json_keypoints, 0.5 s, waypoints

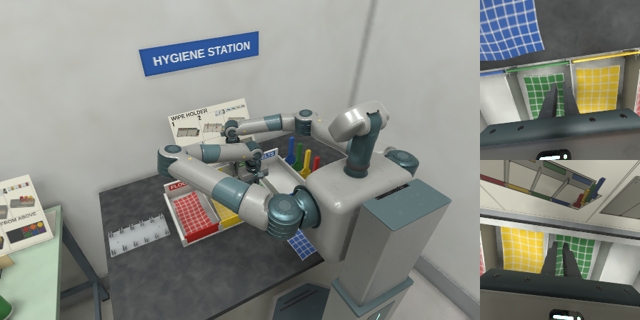R 655 144 68, 0 0 -100, 1 -100 0, 14. L 450 141 68, 0 0 -100, -2 100 0, 14. Base. Camera -380 573 982, 73 -33 -60, -43 -90 -4
{"right": {"points": [655.2, 144.0, 188.1, 654.9, 160.6, 68.1, 655.3, 127.1, 68.1]}, "left": {"points": [449.5, 141.3, 188.3, 449.5, 157.9, 68.2, 450.1, 124.4, 68.3]}, "base": [0.0, 0.0, 0.000]}

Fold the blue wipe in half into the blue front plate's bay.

{"right": {"points": [655.8, 143.9, 225.8, 655.4, 160.3, 105.8, 655.8, 126.8, 105.9]}, "left": {"points": [449.5, 140.9, 225.5, 449.2, 157.7, 105.5, 449.8, 124.2, 105.5]}, "base": [-0.1, 0.1, 0.000]}
